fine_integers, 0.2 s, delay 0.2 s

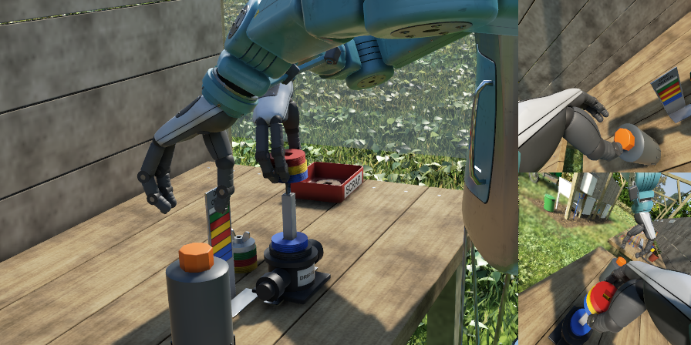R 409 3 196, -19 7 -98, 24 97 3, 49, tips 15 14 124, 21 79 125, 4 78 125. L 493 232 224, 0 0 -100, -99 14 0, 52, tips 15 -13 124, 21 -80 126, 4 -80 125. Base. Camera 264 1024 509, 17 -94 -30, -98 -17 -5
40896,263,19601,-3469,-29175,-765,4944,1499,1437,12407,2115,7917,12549,374,7844,12525,49293,23188,22396,-20623,23671,41,5234,1525,-1296,12405,2114,-8037,12559,434,-8022,12491,0,0,0

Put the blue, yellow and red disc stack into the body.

40874,283,16668,-3480,-29186,-757,3391,1599,3437,12107,2099,6667,12360,482,7180,12339,49305,23192,22378,-20623,23671,42,5204,1530,-1283,12428,2117,-8031,12562,439,-8021,12535,4,9,1
